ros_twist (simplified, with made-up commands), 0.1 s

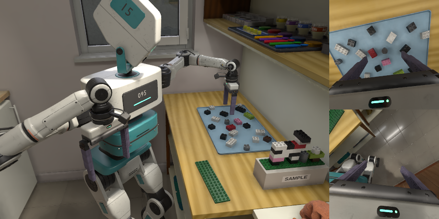R 278 -290 262, 0 0 -100, 0 -100 0, 128. L 267 592 116, 0 0 -100, -68 74 0, 128. Base. Camera 822 -655 775, -58 68 -45, 77 64 -2

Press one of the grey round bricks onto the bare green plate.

right_twist: {linear: {x: 0.000, y: 0.000, z: 0.000}, angular: {x: 0.00, y: 0.00, z: 0.00}}
right_gripper: {position: 0.128}
left_twist: {linear: {x: -0.002, y: 0.005, z: -0.101}, angular: {x: 0.00, y: 0.00, z: 0.00}}
left_gripper: {position: 0.128}
cmd_vel: {linear: {x: 0.000, y: 0.000}, angular: {z: 0.00}}
